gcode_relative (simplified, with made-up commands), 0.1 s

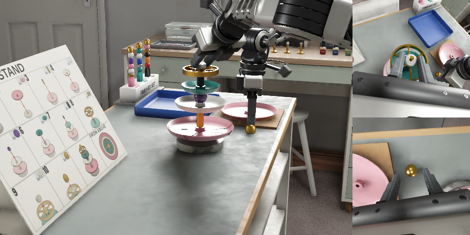R 438 -234 46, 0 0 -100, -7 100 0, 51. L 554 -102 219, 50 -58 -64, -75 -66 0, 28. Base. Camera 352 1195 484, 19 -94 -30, -98 -20 0

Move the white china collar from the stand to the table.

T1 G91 G1 X1.1 Y-0.9 Z12.5 A0.1 B-0.2 C-1.0 S45.5
T2 G91 G1 X0.4 Y-0.3 Z3.0 A0.0 B0.0 C0.0 S8.0
